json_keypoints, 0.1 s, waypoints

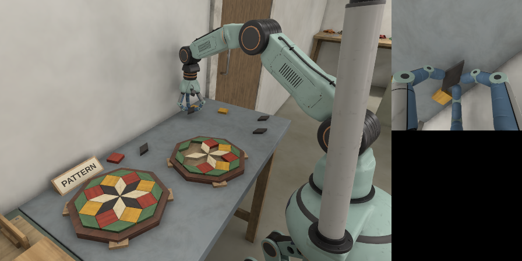R 613 -24 39, 0 1 -100, 89 45 0, 26, tips 0 -32 133, 14 8 132, -13 7 132. Base. Camera -164 699 525, 62 -61 -49, -69 -72 3
{"arm": {"points": [612.7, -24.2, 159.0, 592.4, -34.0, 38.9, 633.6, -13.1, 39.1], "thumb": [0.0, -32.1, 133.5], "index": [14.3, 8.3, 132.3], "middle": [-12.8, 7.3, 131.7]}, "base": [0.0, 0.0, 0.000]}

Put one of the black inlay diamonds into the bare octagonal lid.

{"arm": {"points": [520.0, 25.6, 177.3, 506.5, 18.3, 57.3, 534.4, 32.5, 57.3], "thumb": [0.0, -29.1, 132.2], "index": [13.0, 6.2, 131.1], "middle": [-11.2, 6.3, 130.8]}, "base": [0.3, -0.5, 0.000]}
